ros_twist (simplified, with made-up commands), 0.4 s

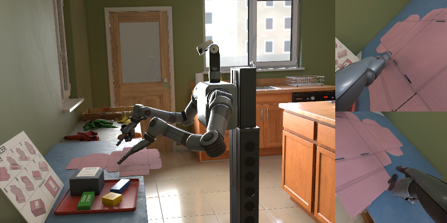R 536 -268 823, -13 -2 -99, 92 36 -13, 0, tips 36 81 87, 33 142 97, 6 41 65, -13 37 59. L 488 162 825, -2 4 -100, -100 9 3, 26, tips 58 -103 74, 33 -140 100, 6 -152 103, -22 -144 97. Base. Camera 485 1763 1351, -9 -98 -16, -99 10 -4

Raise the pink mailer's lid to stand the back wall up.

right_twist: {linear: {x: 0.060, y: -0.002, z: -0.010}, angular: {x: 0.17, y: -0.19, z: 0.40}}
right_gripper: {position: 0.000}
right_thumb: {thumb_x: 0.000, thumb_y: 0.000, thumb_z: 0.000}
right_index: {index_x: -0.001, index_y: 0.002, index_z: -0.003}
right_middle: {middle_x: 0.000, middle_y: 0.000, middle_z: 0.000}
right_ring: {ring_x: 0.000, ring_y: 0.000, ring_z: 0.000}
left_twist: {linear: {x: -0.026, y: -0.213, z: -0.052}, angular: {x: 0.02, y: -0.50, z: 0.28}}
left_gripper: {position: 0.027}
left_thumb: {thumb_x: 0.000, thumb_y: 0.000, thumb_z: 0.000}
left_index: {index_x: 0.000, index_y: 0.000, index_z: 0.000}
left_middle: {middle_x: 0.000, middle_y: 0.000, middle_z: 0.002}
left_ring: {ring_x: 0.000, ring_y: 0.000, ring_z: 0.000}
cmd_vel: {linear: {x: 0.000, y: 0.000}, angular: {z: 0.000}}
